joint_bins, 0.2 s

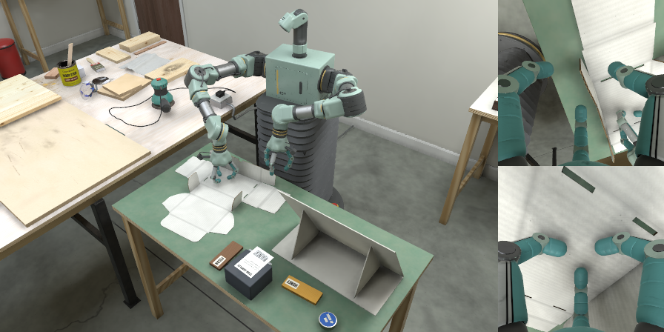R joints 103 19 -125 88 -96 66 46, 556 -95 4, 8 6 -100, -100 3 -8, 38, tips 0 -27 132, 25 12 132, -23 13 133. L joints 111 31 -115 119 -116 80 75, 467 121 89, 21 -1 -98, 96 18 20, 74, tips 0 45 147, 39 -23 146, -39 -23 147. Torso joints 283. Base. Camera 1721 837 1236, -65 -44 -62, -53 85 -4

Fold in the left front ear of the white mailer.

125 128 127 127 126 125 130 70 128 128 128 127 128 128 128 128 128 122 128 123 128 120 123 122 133 128 128 128 128 128 128 128 128 128 128 128 128 128
